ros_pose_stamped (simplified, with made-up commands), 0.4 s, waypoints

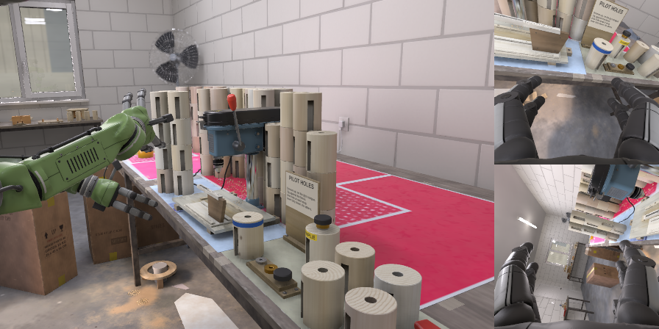R 505 -79 362, 86 51 2, 16 -23 -96, 126, tips 18 -74 147, 18 74 147, -18 74 147, -18 -74 147. L 486 -78 124, 55 -69 -47, -66 -70 26, 106, tips 18 61 146, 18 -61 146, -18 -61 146, -18 61 146. Base. Camera -280 -796 466, 86 46 -22, 47 -88 -2
right_pose: {position: {x: 0.5048, y: -0.0786, z: 0.3618}, orientation: {x: -0.650, y: 0.258, z: -0.437, w: 0.565}}
right_gripper: {position: 0.1261}
right_thumb: {thumb_x: 0.0184, thumb_y: -0.0739, thumb_z: 0.1467}
right_index: {index_x: 0.0184, index_y: 0.0737, index_z: 0.1467}
right_middle: {middle_x: -0.0184, middle_y: 0.0737, middle_z: 0.1467}
right_ring: {ring_x: -0.0184, ring_y: -0.0737, ring_z: 0.1467}
left_pose: {position: {x: 0.4864, y: -0.0778, z: 0.1239}, orientation: {x: 0.819, y: -0.251, z: 0.425, w: 0.291}}
left_gripper: {position: 0.1056}
left_thumb: {thumb_x: 0.0184, thumb_y: 0.0607, thumb_z: 0.1464}
left_index: {index_x: 0.0184, index_y: -0.0610, index_z: 0.1464}
left_middle: {middle_x: -0.0184, middle_y: -0.0610, middle_z: 0.1464}
left_ring: {ring_x: -0.0184, ring_y: 0.0609, ring_z: 0.1464}
base: {forward: 0.0000, left: 0.0000, turn_left: 0.000}

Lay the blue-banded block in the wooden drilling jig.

right_pose: {position: {x: 0.5164, y: -0.0748, z: 0.3530}, orientation: {x: -0.759, y: 0.078, z: -0.460, w: 0.454}}
right_index: {index_x: 0.0184, index_y: 0.0736, index_z: 0.1467}
right_middle: {middle_x: -0.0184, middle_y: 0.0736, middle_z: 0.1467}
right_ring: {ring_x: -0.0184, ring_y: -0.0736, ring_z: 0.1467}
left_pose: {position: {x: 0.4773, y: -0.0939, z: 0.1283}, orientation: {x: 0.710, y: -0.541, z: 0.432, w: 0.127}}
left_gripper: {position: 0.1058}
left_thumb: {thumb_x: 0.0184, thumb_y: 0.0608, thumb_z: 0.1462}
left_index: {index_x: 0.0184, index_y: -0.0611, index_z: 0.1462}
left_middle: {middle_x: -0.0184, middle_y: -0.0611, middle_z: 0.1462}
left_ring: {ring_x: -0.0184, ring_y: 0.0611, ring_z: 0.1462}
